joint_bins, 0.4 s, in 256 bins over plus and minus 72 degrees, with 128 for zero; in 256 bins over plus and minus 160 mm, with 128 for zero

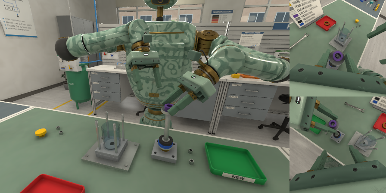R joints 90 21 -76 126 98 -108 92, 411 23 215, 36 34 -87, 70 -72 1, 70. L joints 69 54 -63 120 98 -61 10, 491 102 180, 30 -68 -67, -91 -41 0, 47. Torso joints 288. Base. Camera 858 111 351, -91 -21 -37, -24 97 2

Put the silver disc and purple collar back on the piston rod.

128 128 128 128 128 128 128 163 126 128 128 128 126 129 127 86 128 128 128 128
